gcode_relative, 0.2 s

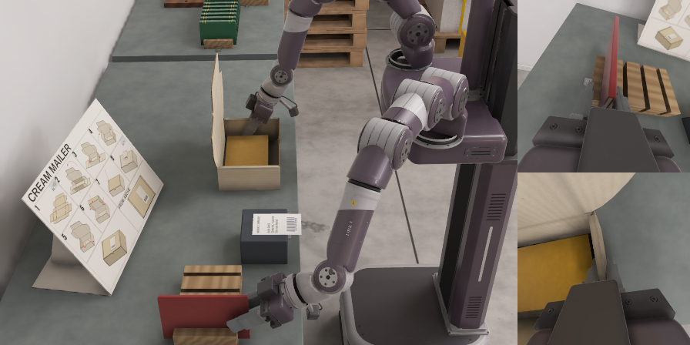R 525 -150 32, 47 0 -88, 0 -100 0, 13. L 527 617 76, 86 -2 -50, -1 -100 2, 37. Base. Camera 439 1548 1103, 3 -81 -58, -100 -1 -3

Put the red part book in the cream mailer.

T1 G91 G1 X0.0 Y0.0 Z0.0 A0.0 B0.0 C0.0 S0.0
T2 G91 G1 X0.7 Y0.5 Z-0.7
